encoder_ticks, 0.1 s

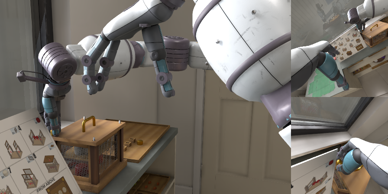R joints 123 -12 -92 51 64 -108 116, 838 226 187, -2 3 -100, 54 -84 -4, 14, tips 16 40 152, 35 73 155, 9 77 155. L joints 11 79 65 121 90 -103 19, 460 547 411, 0 1 -100, -100 2 0, 119, tips 21 14 152, 30 -130 154, 6 -130 154. Torso joints 429. Base. Camera 230 1171 543, 30 -93 -23, -95 -31 0
3444,1907,1002,2629,2782,824,3368,14,16,40,152,35,73,155,9,77,155,2179,2943,2787,3419,3073,880,2269,119,21,14,152,30,-130,154,6,-130,154,429,0,0,2048

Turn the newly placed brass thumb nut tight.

3443,1899,1002,2615,2783,813,3376,1,27,57,147,33,65,152,8,68,151,2179,2943,2787,3420,3074,880,2270,119,21,14,152,30,-130,154,6,-130,154,429,0,0,2048
